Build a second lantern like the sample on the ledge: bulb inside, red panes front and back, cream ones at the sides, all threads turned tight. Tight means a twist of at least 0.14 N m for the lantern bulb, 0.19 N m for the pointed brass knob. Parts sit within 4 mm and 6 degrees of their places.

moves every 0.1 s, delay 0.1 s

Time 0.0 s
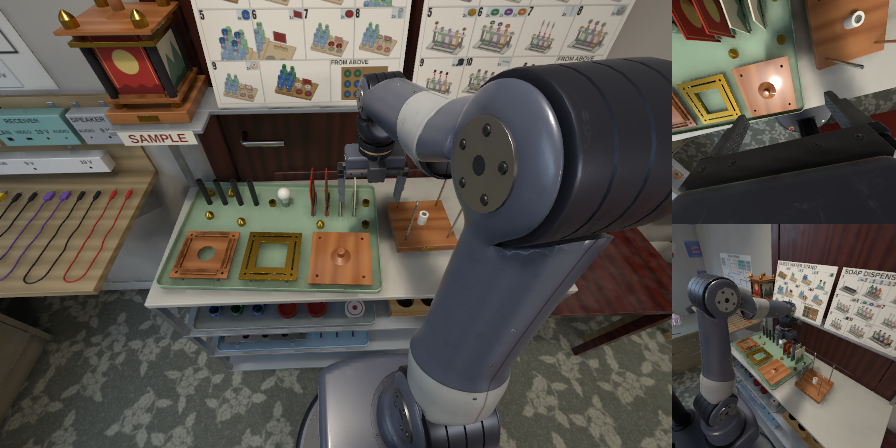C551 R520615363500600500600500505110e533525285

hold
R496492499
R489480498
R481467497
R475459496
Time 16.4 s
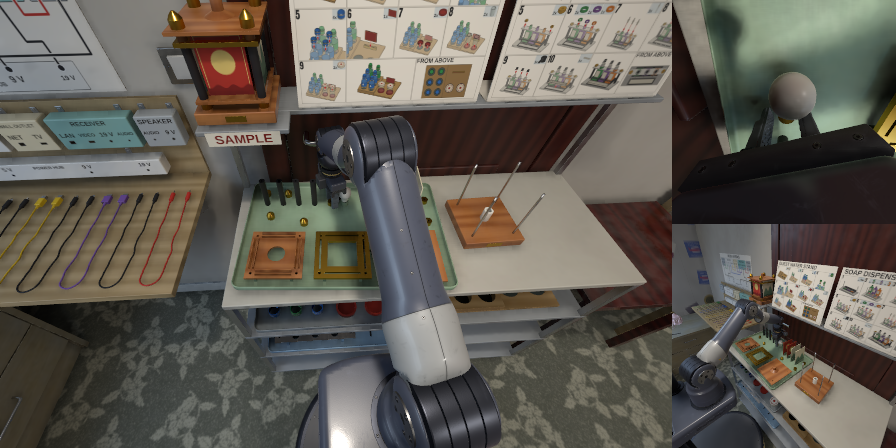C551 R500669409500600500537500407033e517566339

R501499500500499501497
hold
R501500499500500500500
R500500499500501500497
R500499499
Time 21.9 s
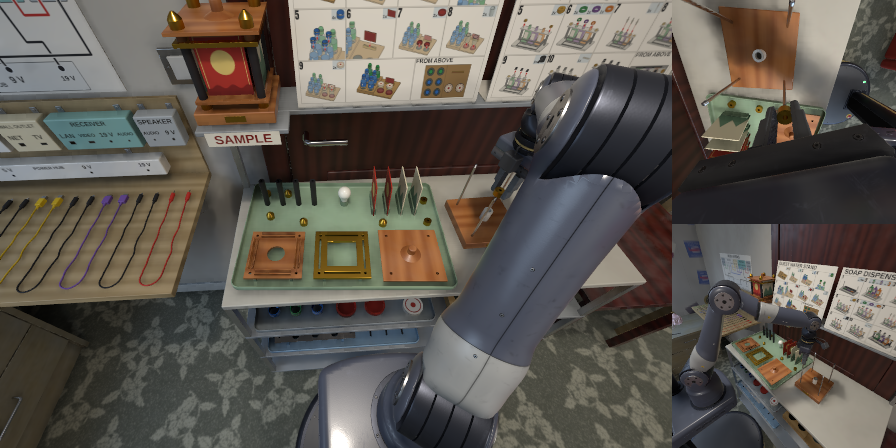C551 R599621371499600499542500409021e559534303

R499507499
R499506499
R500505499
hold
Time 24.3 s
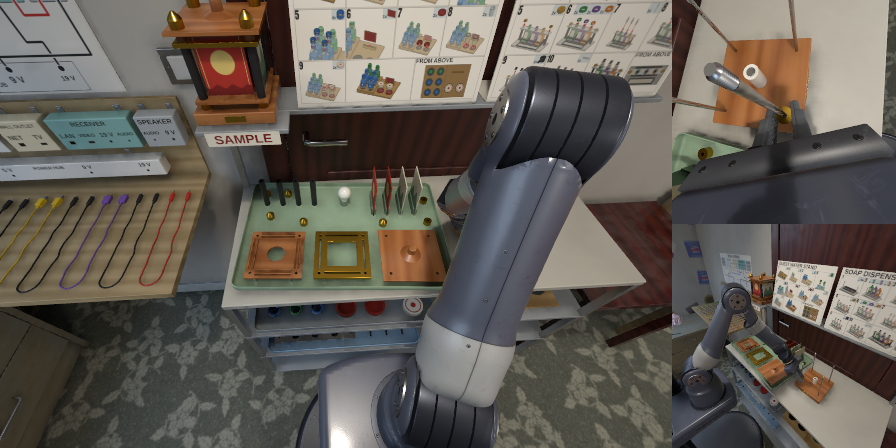C551 R600658371556578526542500409021e553540316

R499507500
R499502500
hold
hold
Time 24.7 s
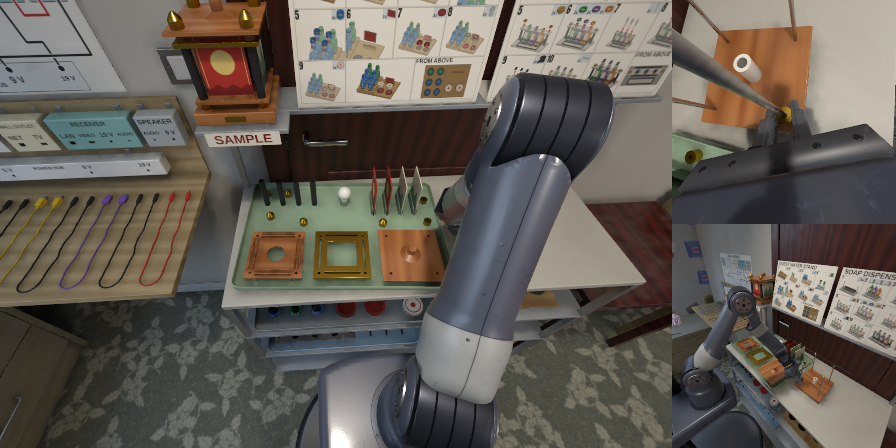C551 R600661371556578526542500409021e553541317

R499500500501499500510
hold
R499500500500500500500
hold
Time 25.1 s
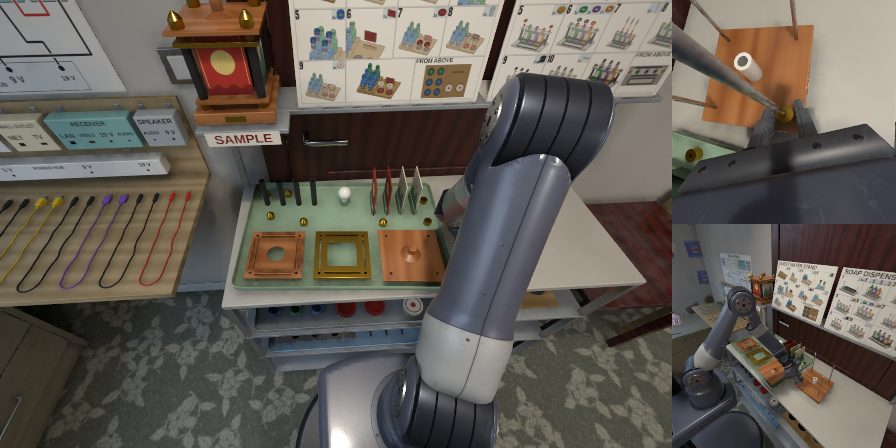C551 R599661371556578527543500410031e554541317

hold
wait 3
R502499500
hold
hold
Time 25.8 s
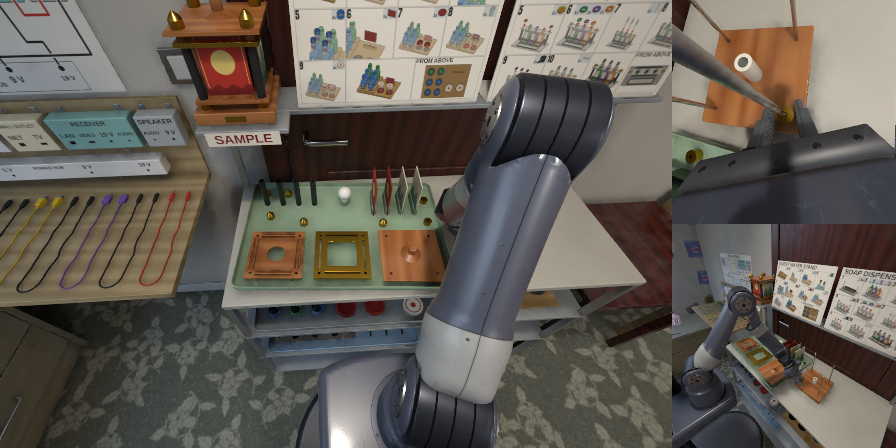C551 R600661371556578527543500410031e554541317

R500500499
hold
R499498498500500501503
R496488496498502503500
R493478494497504506500
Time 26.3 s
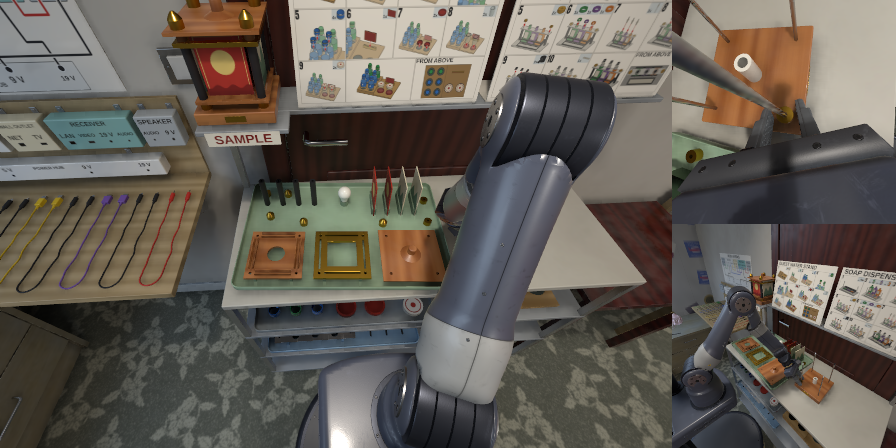C551 R599660371555580525541500409034e553540315

R491476495497504508500
R490480495497504508500
R490482497497504508500
R490483498497504508500
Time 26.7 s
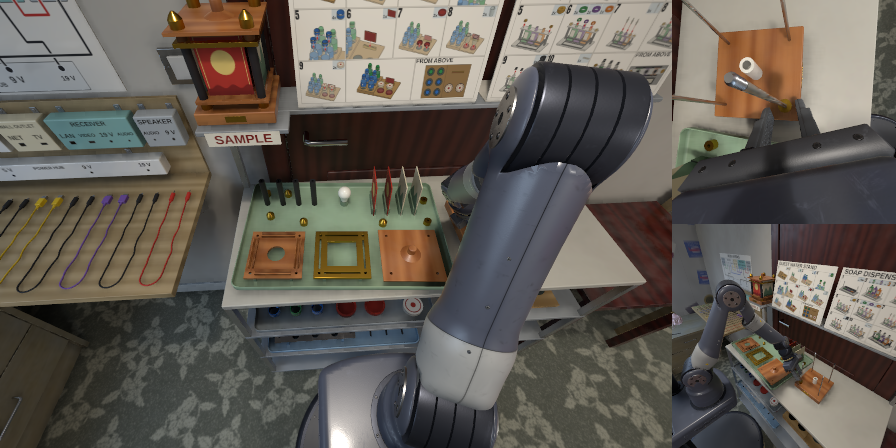C551 R595650369547586518536500407034e551534307

R487487501496505511500
R482492506495507514500
R479503512495507515500
R478513517495507516500
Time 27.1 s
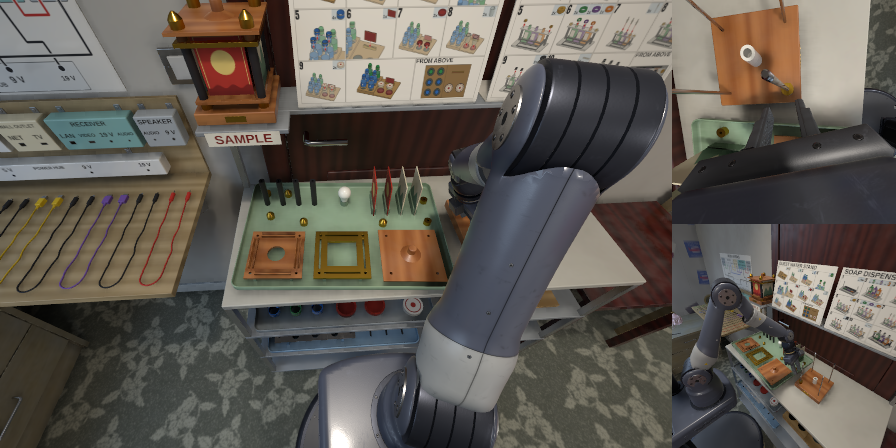C551 R588647372531595509527500404034e550534308

R478522521496508516500
R478526524496508516500
R480526527497507515500
R482523531498506513500
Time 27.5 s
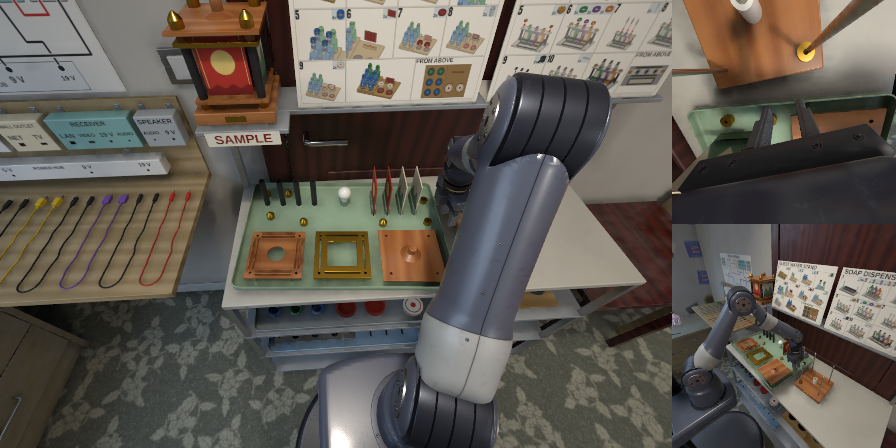C551 R578658383509600501516499401034e554544321

R487516533499504509500
R492508534500502505500
R496502530
R498500524
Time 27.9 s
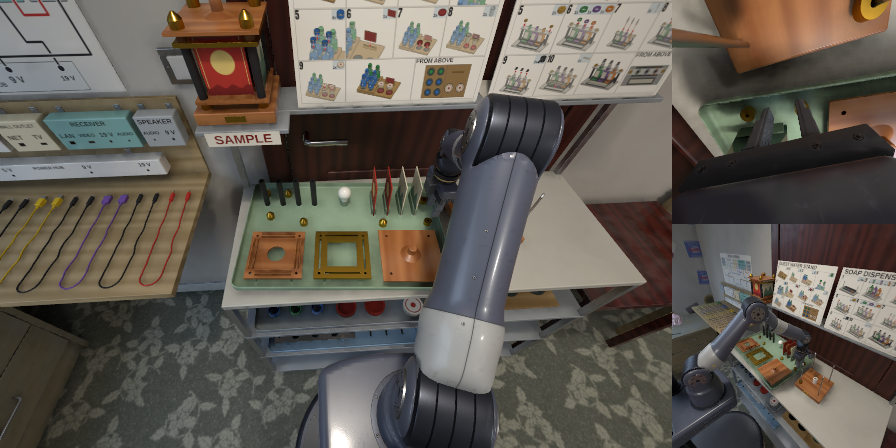C551 R574663397500600499512499401034e555555331

R499499514
hold
hold
hold
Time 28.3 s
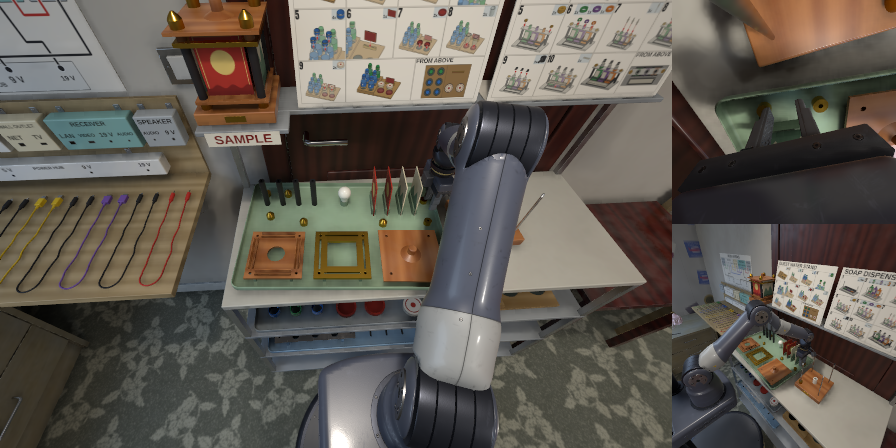C551 R574663401500600500512500401034e555557333

R501501508
R501504516
R500505517
R499504515
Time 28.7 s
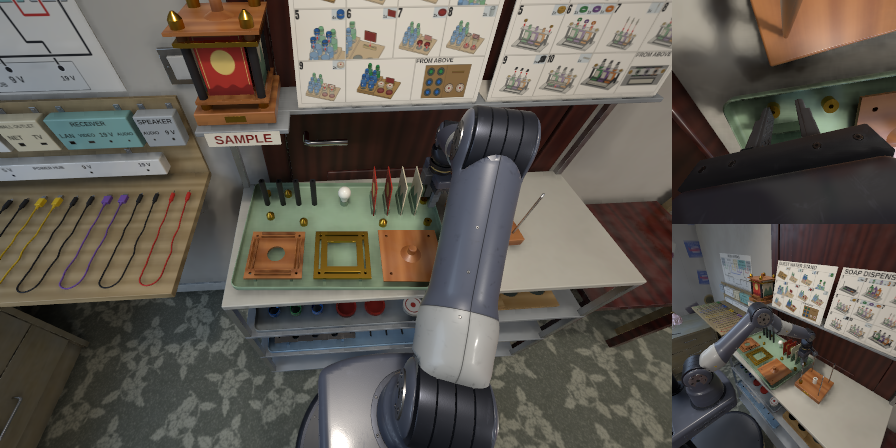C551 R574664406500600500512500401034e555561336

R499505511
R499508507
R500510503
R500510501
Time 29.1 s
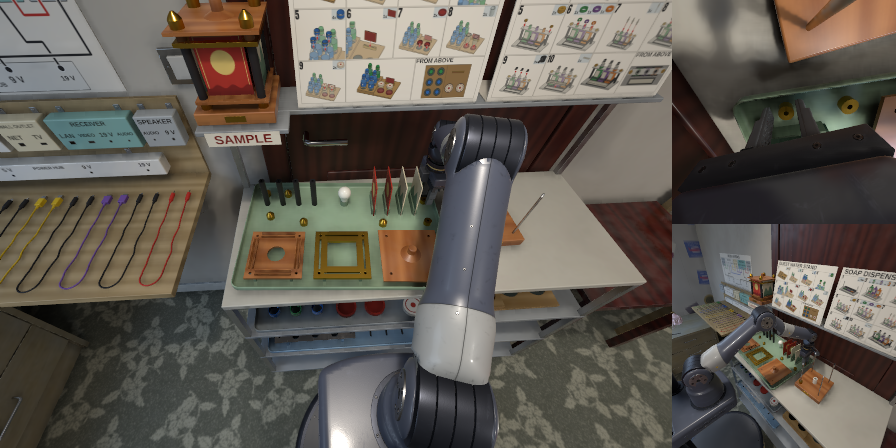C551 R574668410500600500512500401034e556566339

R500506500
hold
hold
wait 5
R500499499500500500497
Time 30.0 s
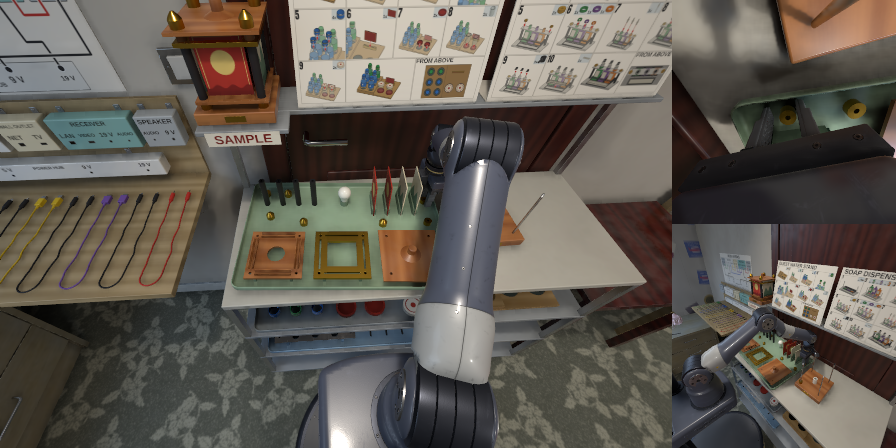C551 R574669410500600500512500401034e556567340

hold
hold
R500499499501500500497
hold
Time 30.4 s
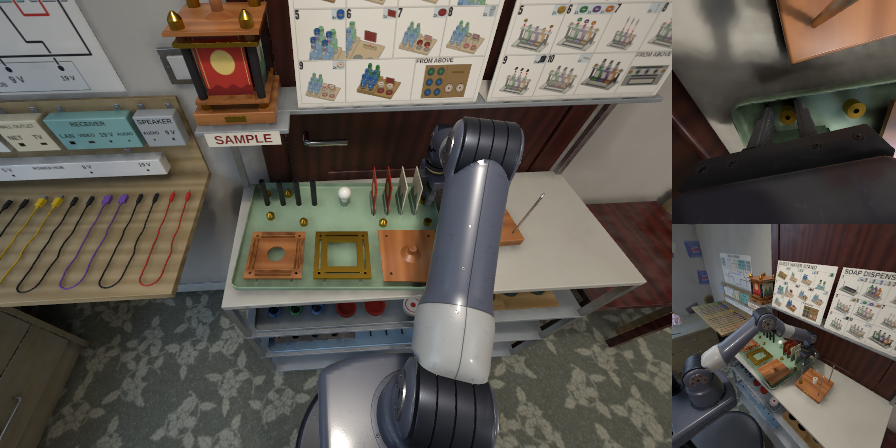C551 R574669410500600500512500401028e556567340

R500499499500500500497
R500500499
R500500499500500500497
hold
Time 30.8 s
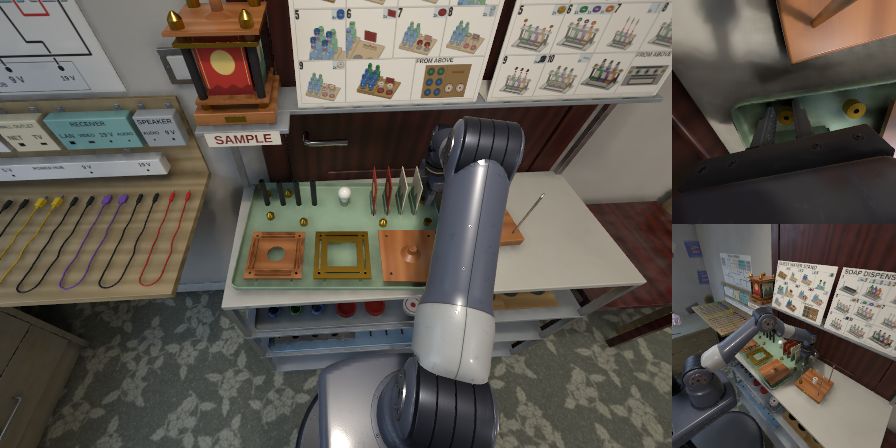C551 R574669410500600500512500401022e556567340

R500499499500500500497
hold
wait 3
R500491491
R501482482
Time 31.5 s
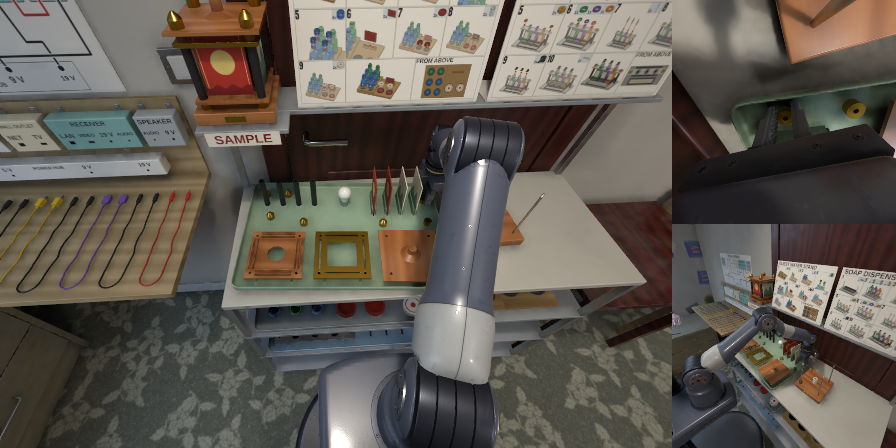C551 R574669409500600500512500401021e556565339

R502476477
R503475476500501500500
R505473475
R508471475500502500500
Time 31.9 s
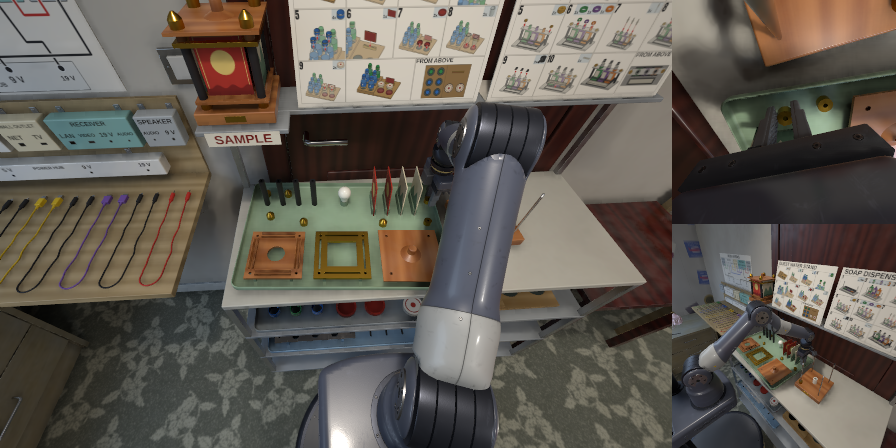C551 R575659400500600500511500401021e555553330

R513469476500504500500
R520467478500506500500
R527466480499508500500
R532466483499509500500
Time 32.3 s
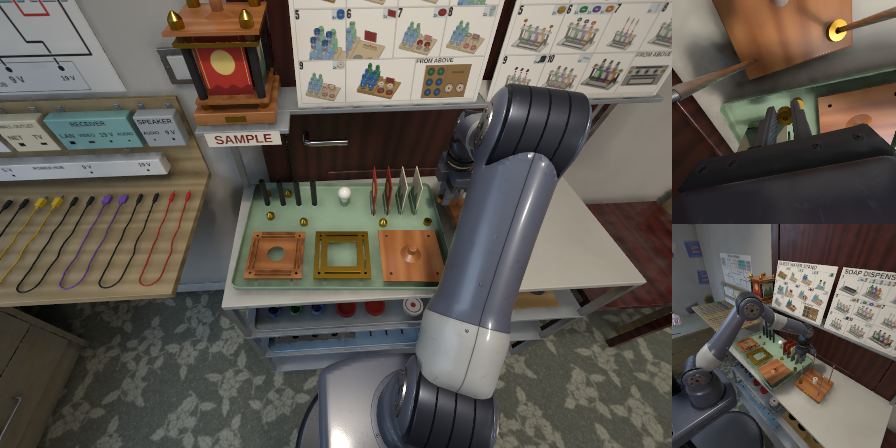C551 R582646390500600501504501400021e557544320

R537468485500511500500
R540471485500512500500
R541474485500512500500
R542476485500512500500
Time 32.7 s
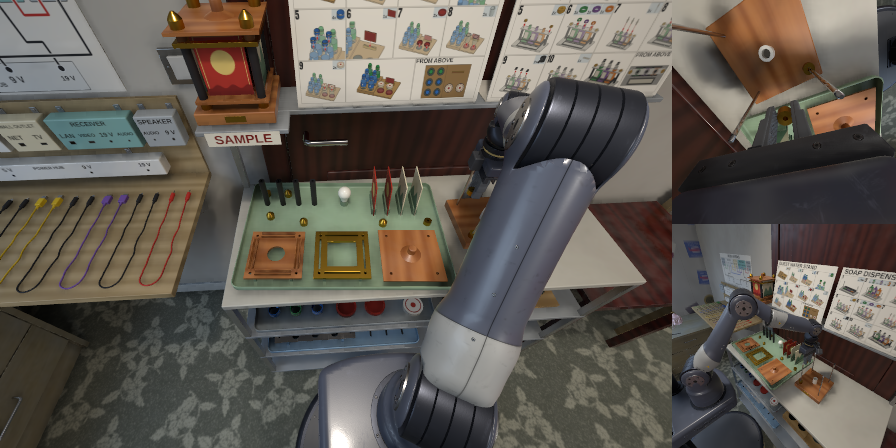C551 R598633384500600500488500401021e563541313

R544477484500513500500
R544479483500513500500
R544480483500513499500
R542482484500513499500
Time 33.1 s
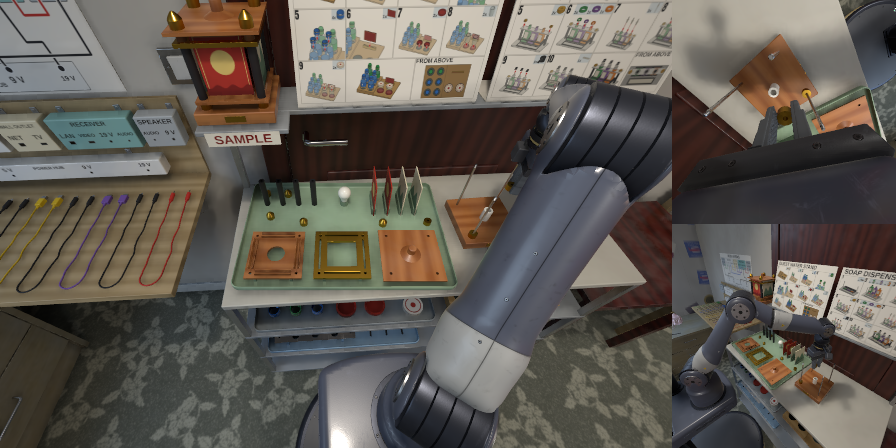C551 R617623377500600501469501405021e570542310

R531491488500510500500
R519501493500505500500
R508504497499502500500
R502501498
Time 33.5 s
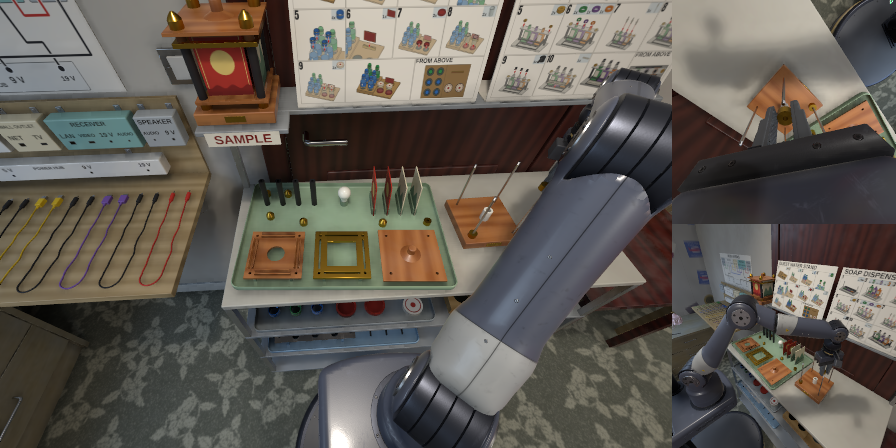C551 R628621372500600501458500409021e575544309

R500499499500500499500
hold
hold
hold
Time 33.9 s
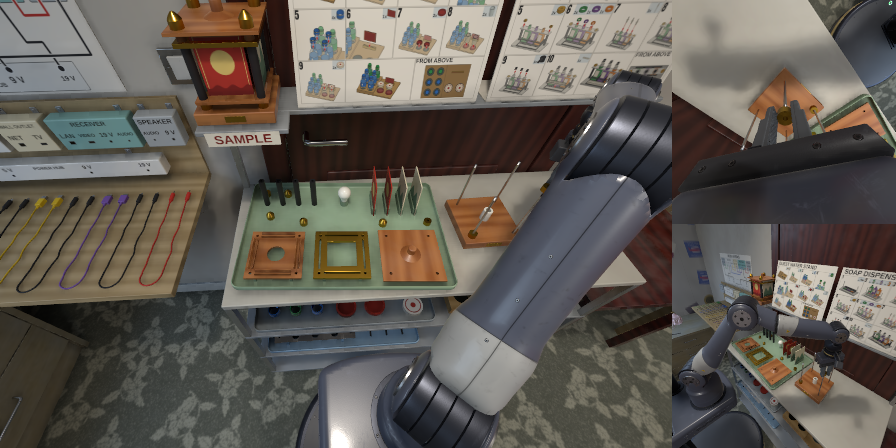C551 R629621372500600500457500410021e575544309

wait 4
R499503499
R500507498500500501500
R500508498
R500506499
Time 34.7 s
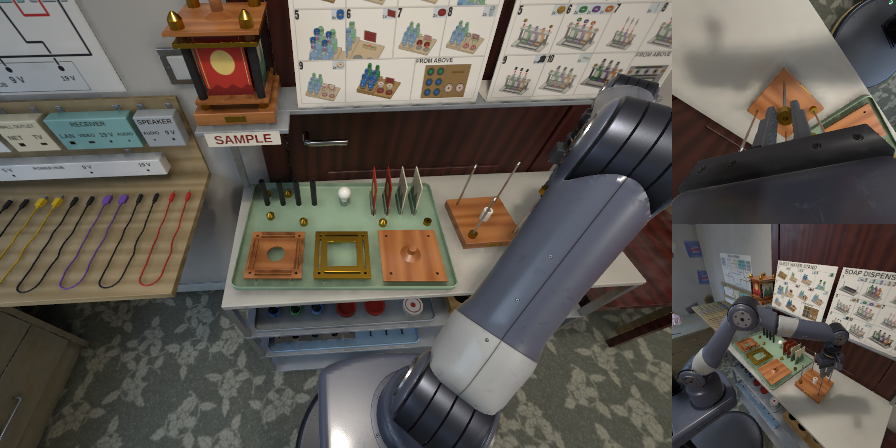C551 R629623372499600500457500410021e575544310

R499503500
hold
hold
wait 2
R500506499500500499500
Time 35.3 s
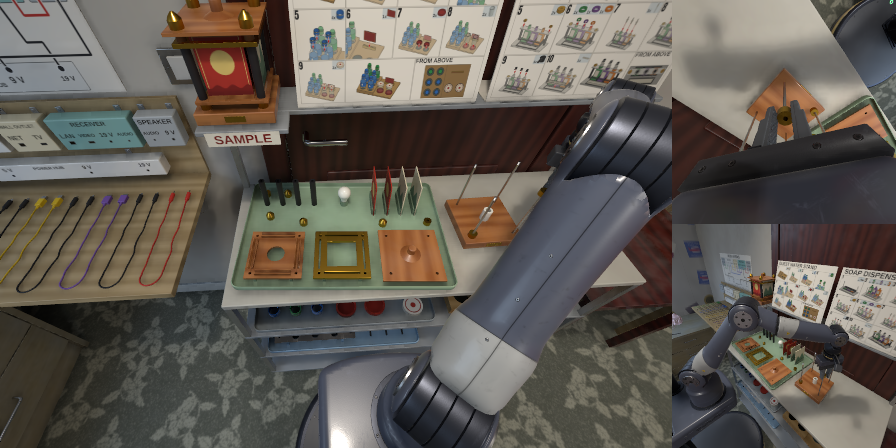C551 R629624372500600500457500410021e575545310

R500513499499500497500
R500513499496501492500
R500510499494500487500
R500508500493500483500
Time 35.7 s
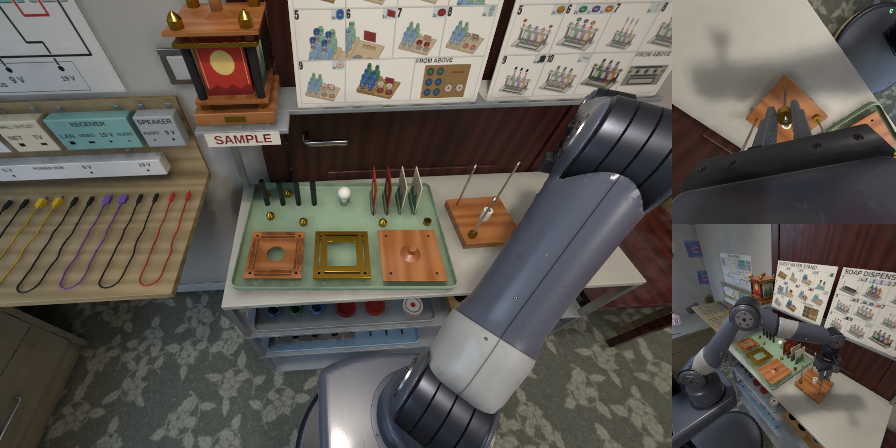C551 R629630372511599495457500410021e573545312

R500509499492500482500
R500509499492500483500
R500509499492500483500
R500509499492500482500
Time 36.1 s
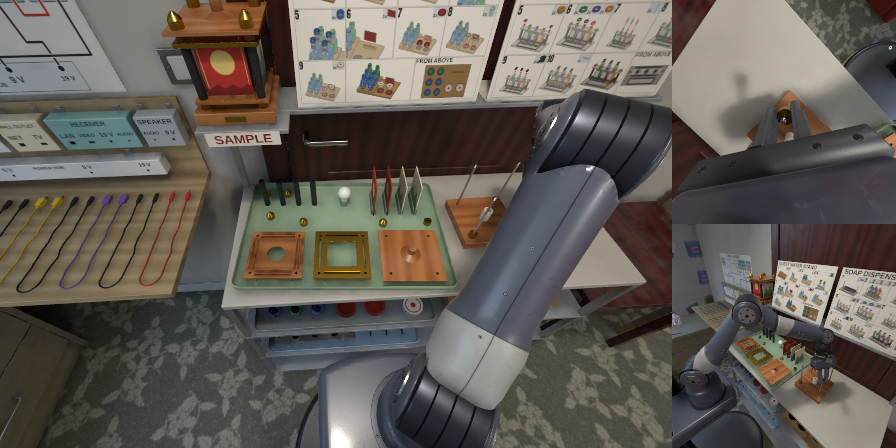C551 R629634372536592483457500410021e568545316

R500510500493500483500
R500513499494500485500
R499520499495500488500
R499531499497500493500
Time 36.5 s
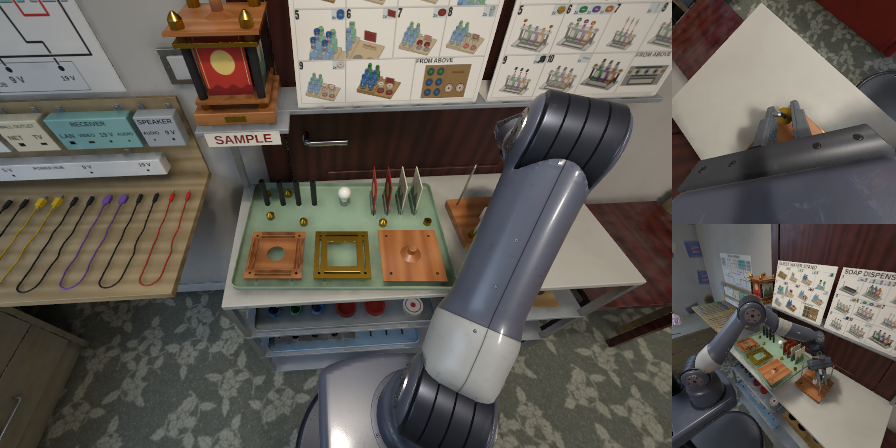C551 R630640372555579474457500410021e565549322

R500540500
R500540499
R499535499
R499525499
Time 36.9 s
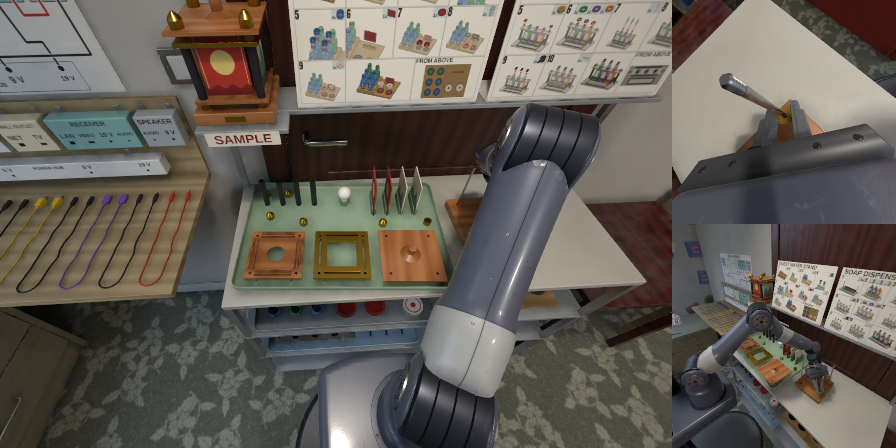C551 R629657372557578473457500410021e567557329

R500516500
R500507500
hold
hold
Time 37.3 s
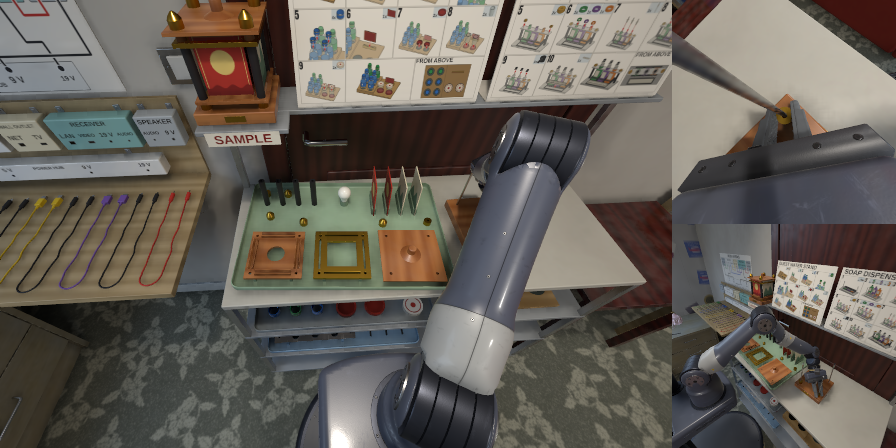C551 R630661372557578473457500410021e568559330

R499499499500500500510
hold
hold
hold
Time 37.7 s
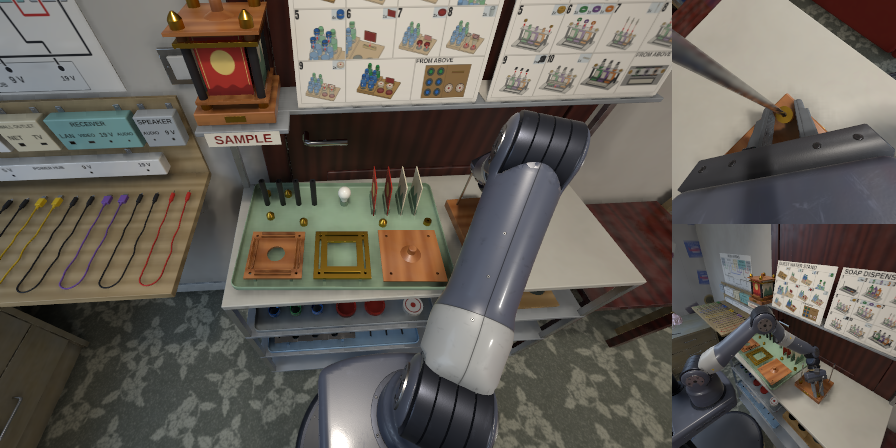C551 R629661372557578473457500410031e568559330

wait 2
R500487499500500500503
R500475499
R498466500500498500500
R496463501500495501500
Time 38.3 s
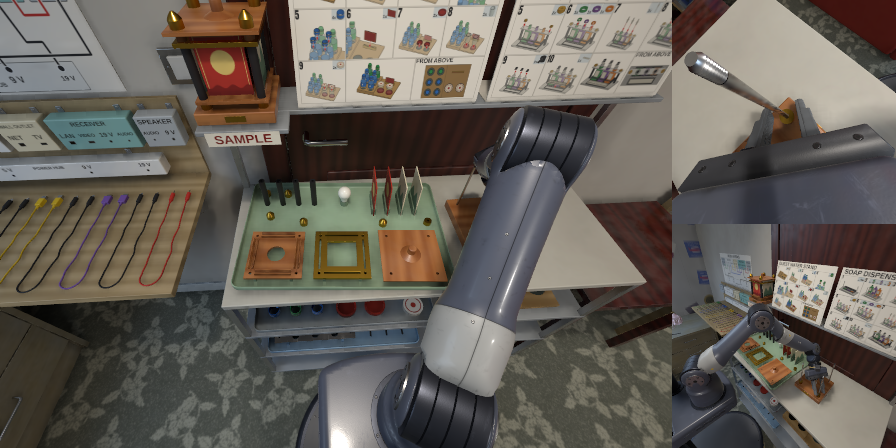C551 R629653372557578474458500409034e566555327

R491462502500491502500
R487465504501486502500
R484468505501483502500
R483469506501482502500
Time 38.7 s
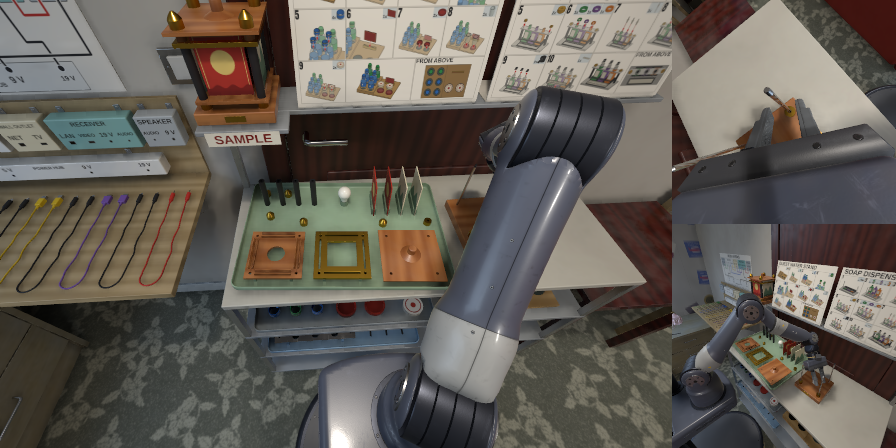C551 R624637374559580486476500403034e561544318

R483471506500482503500
R483472505500482503500
R482473505500482503500
R482475506500483503500
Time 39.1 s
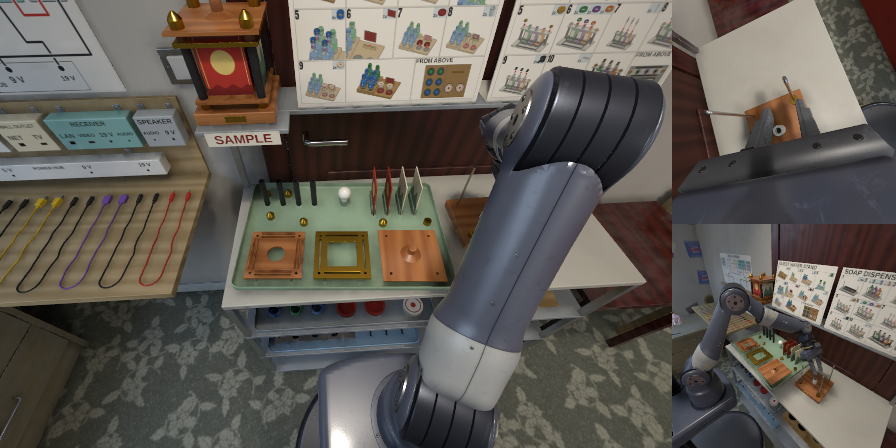C551 R617625377557582502503500400034e555535308

R482480506500482503500
R482486505500482503500
R482495505499482503500
R482502506499482502500
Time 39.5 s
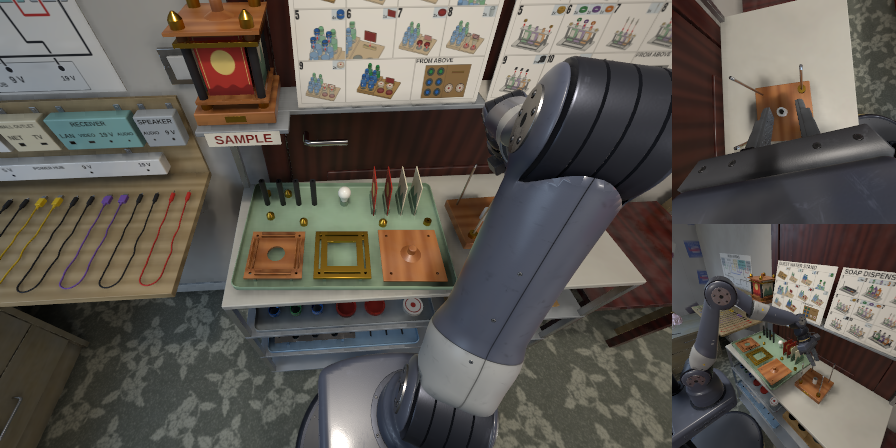C551 R609619380551585516530500405034e551531300

R482509505499482502500
R482515505499482503500
R481518505499482503500
R481519505499482502500
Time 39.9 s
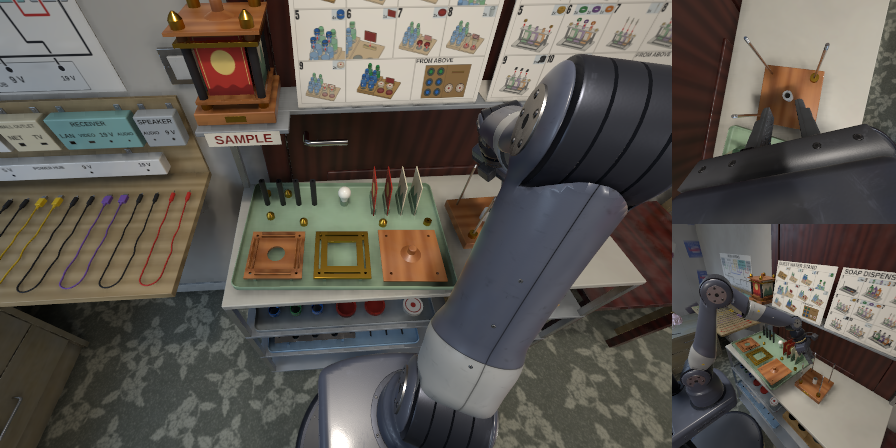C551 R601625382542586527555500416034e550530299

R481519504499482502500
R482519504498483502500
R482519504498483502500
R481520504498482502500
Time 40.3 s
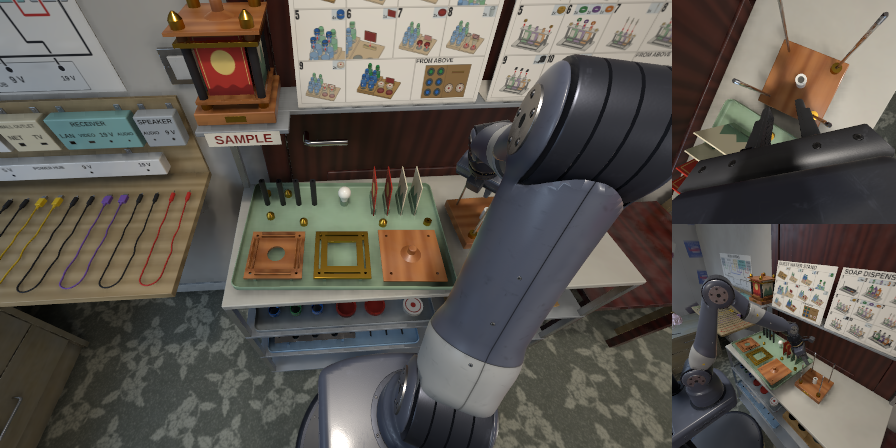C551 R593633384531588535575500434034e550531301

R481520504498482502500
R481519504498482502500
R481519503498482502500
R481519503497482501500
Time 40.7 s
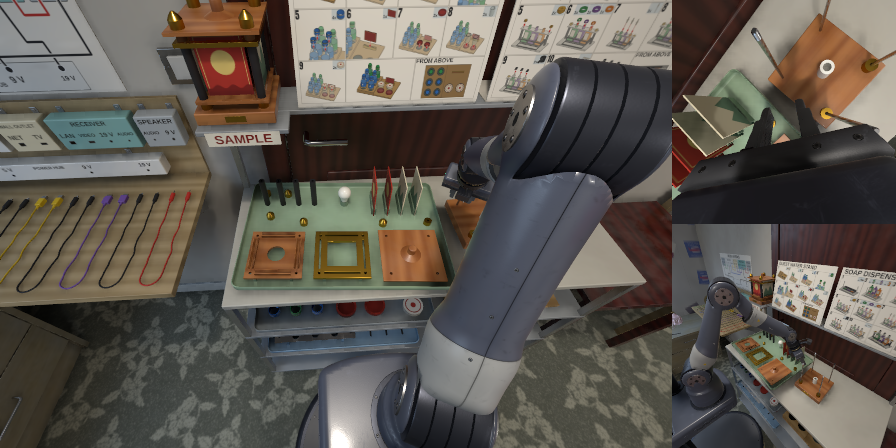C551 R584642386519590539590500456034e551533304

R481519503497482501500
R481519504498481501500
R481519503498481501500
R481519502497483501500
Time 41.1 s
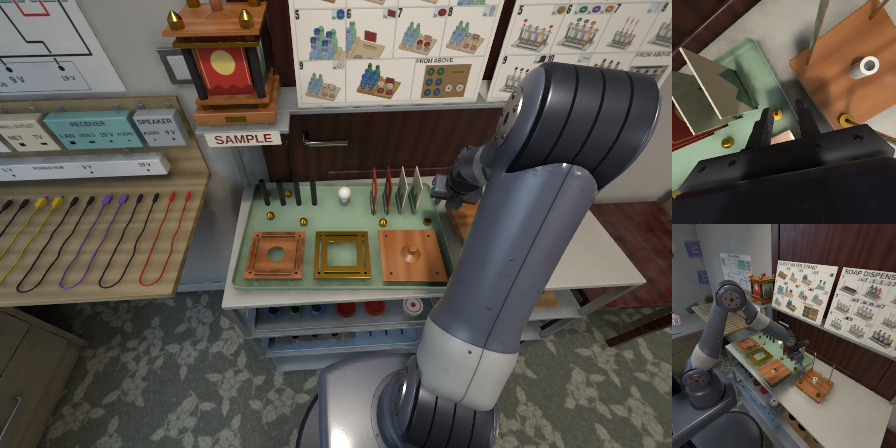C551 R576651388507592539598500482034e553536310

R485515502498486500500
R490510501499489500500
R495505500
hold
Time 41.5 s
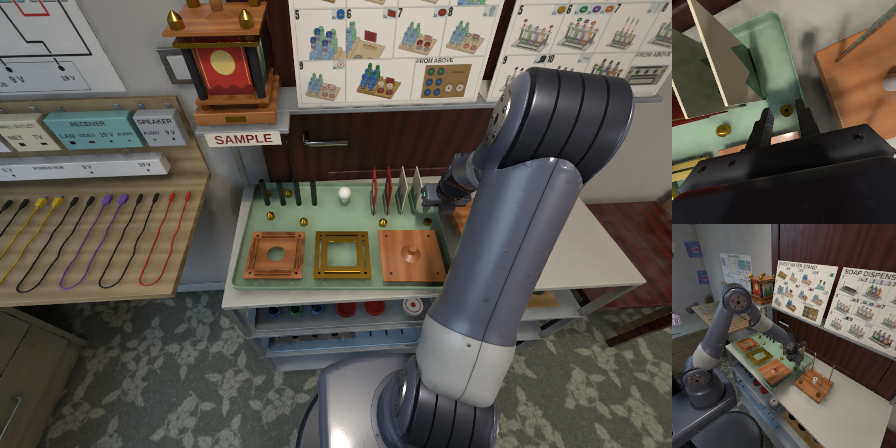C551 R571656389501593537600500498034e553538313

R500499500500499500500
hold
R500500499
R500501499
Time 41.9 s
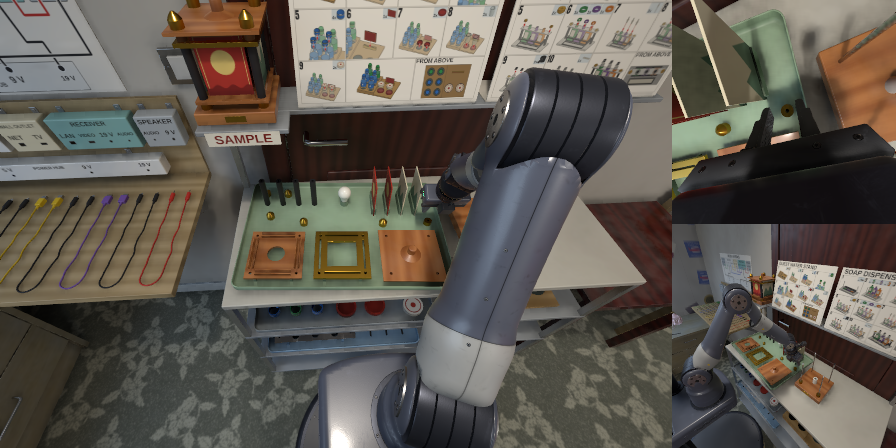C551 R571656389500593537600500499034e553538313

R500508499500501500500
R500517499
R500522499
R500522498
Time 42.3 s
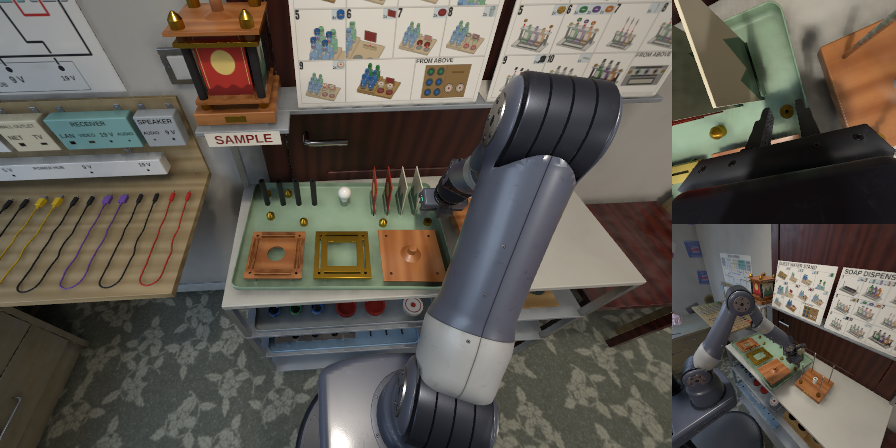C551 R571662389501593537600500498034e554541317

R500517499
R500512499
R500507499
hold
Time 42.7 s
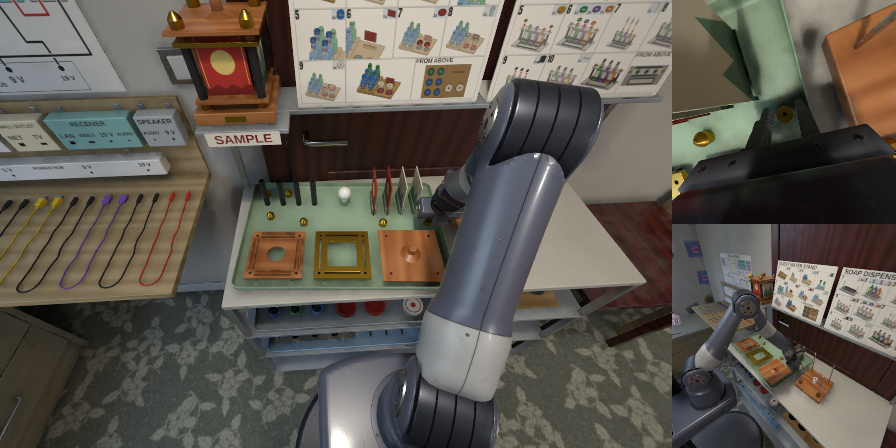C551 R571668389501593537600500498034e555544321

hold
hold
R500499499500500500497
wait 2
R500499500500500500497
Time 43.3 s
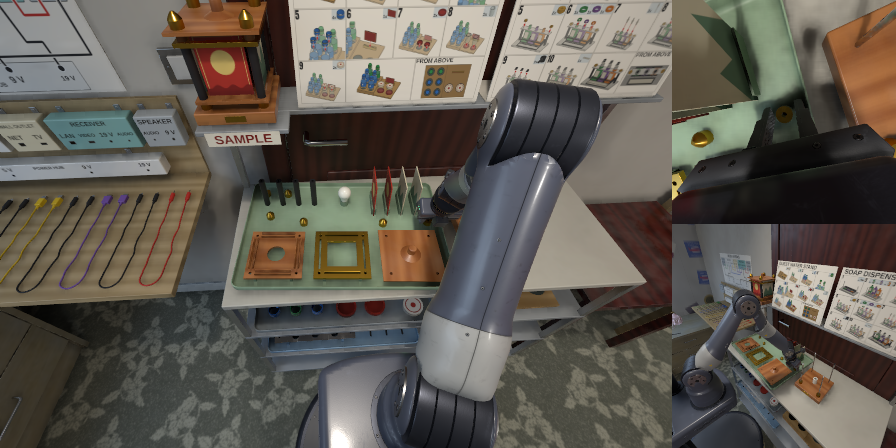C551 R571668389501593537600500498031e555544321

hold
R500500499500500500497
hold
R500500499500500500497
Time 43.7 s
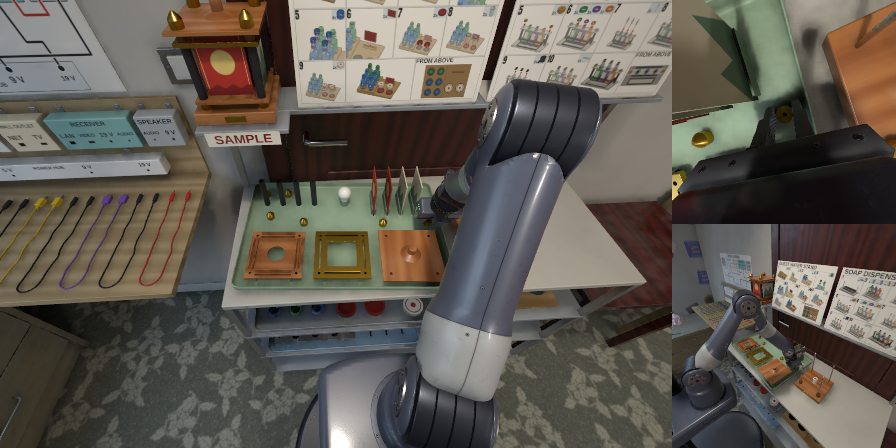C551 R571668389501593537600500498025e555544321

hold
R500499500500500500497
hold
hold
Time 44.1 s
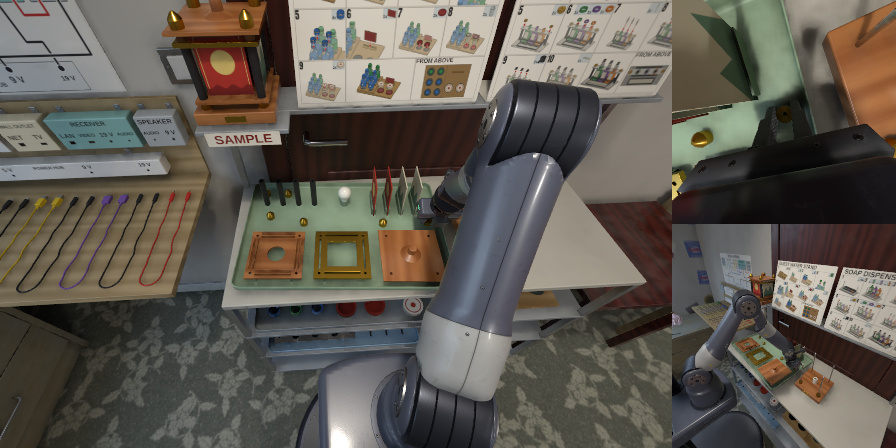C551 R571668389501593537600500498021e555544321

hold
hold
R502487499501499500500
R505473498501497500500
R510461497500493500500
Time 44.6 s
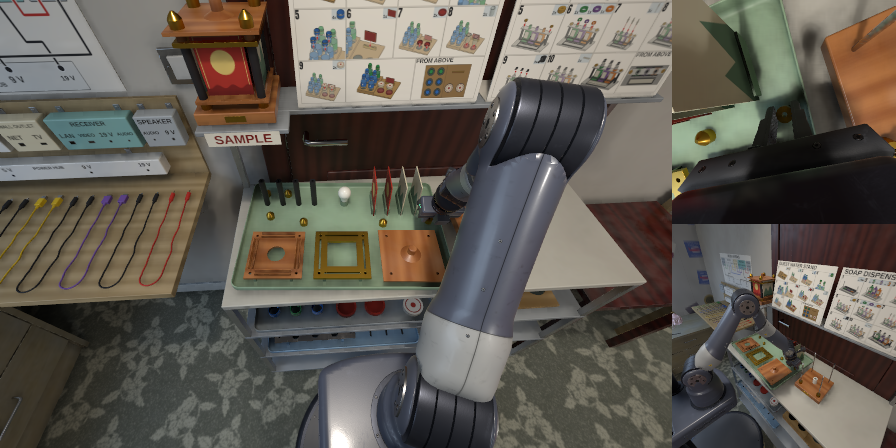C551 R572663389500593538600500500021e555542317

R515455497500489500500
R517451497500487500500
R517451497500487500500
R517452499500487500500
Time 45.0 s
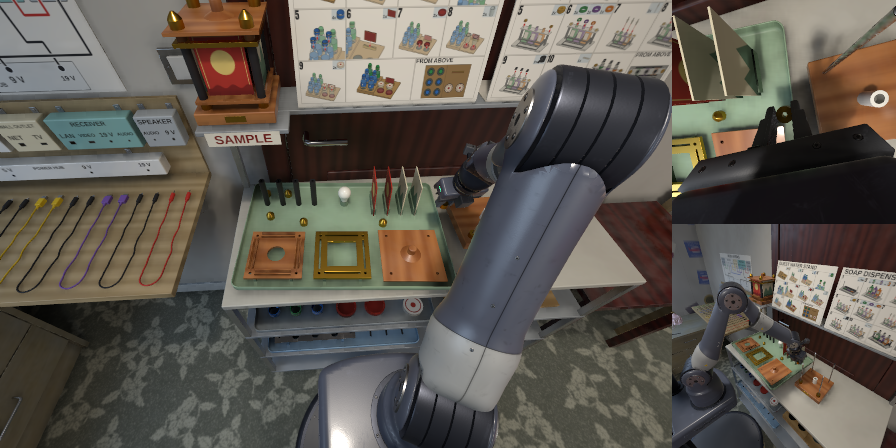C551 R579643387493593537598500518021e556535306

R519453501500487500500
R520455507500485500500
R521460514500484500500
R522470524500483500500
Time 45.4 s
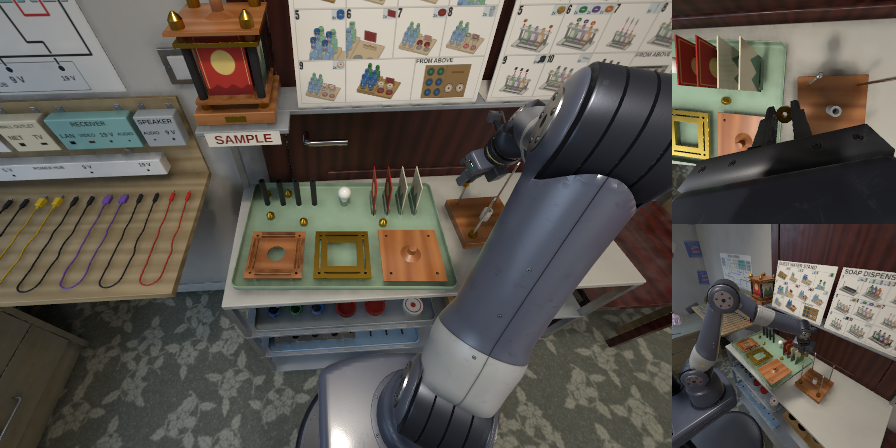C551 R588623391485593535592500539021e558534303

R520480529500483500500
R515493524500487500500
R509502515500492500500
R504504507
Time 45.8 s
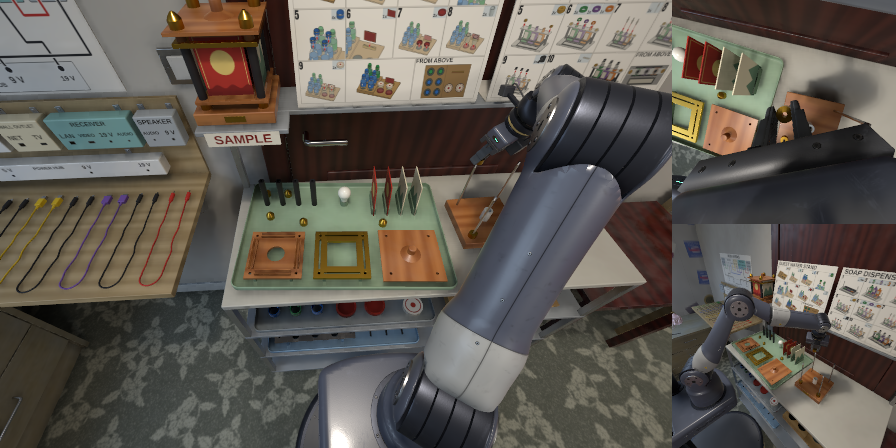C551 R594619400479593531582500557021e565541312

hold
hold
hold
hold
hold
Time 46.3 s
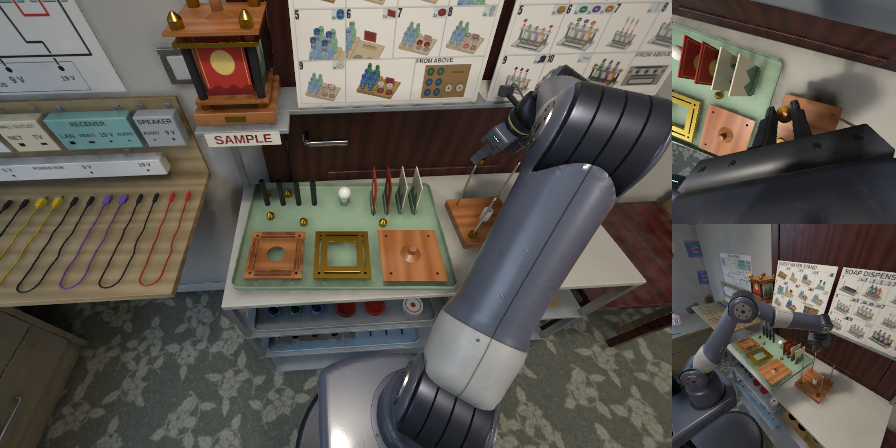C551 R595620401479593531582500557021e565542313

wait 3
R500503500
R500507500
R500508500
R500507499
hold
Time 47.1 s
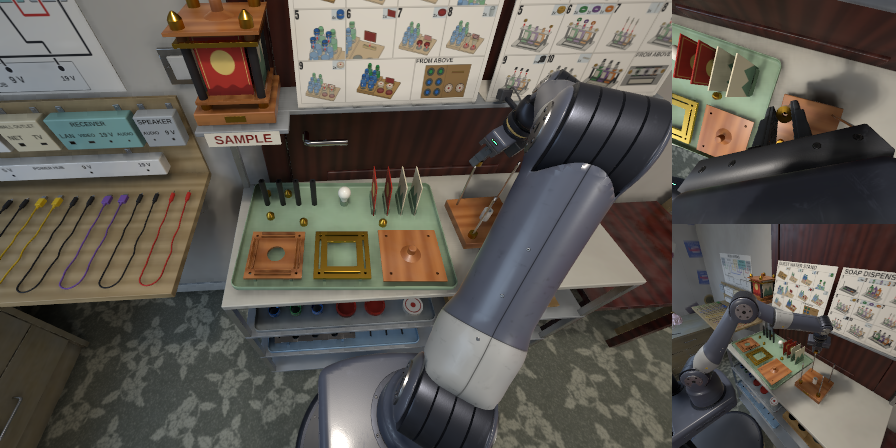C551 R595623402479593531582500557021e566543314

hold
hold
R500506499501500500500
R500514499502500501500
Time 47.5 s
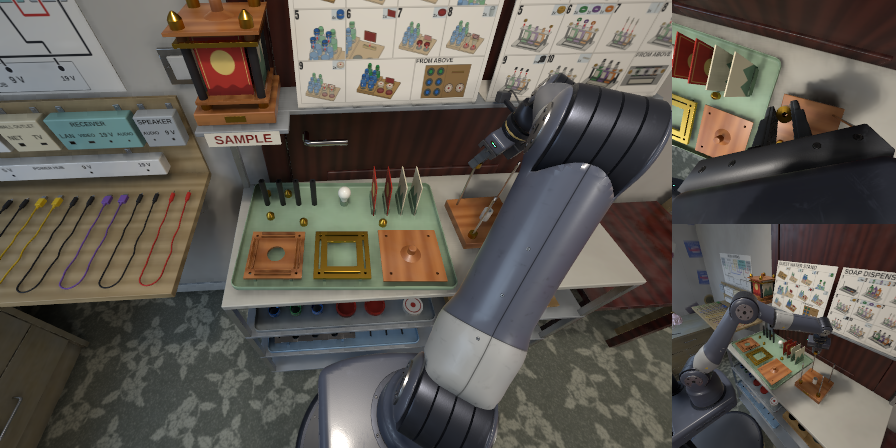C551 R595624401479593531582500557021e566543314

R500518499506500504500
R500519499510500507500
R500521499512500509500
R500523499512500508500
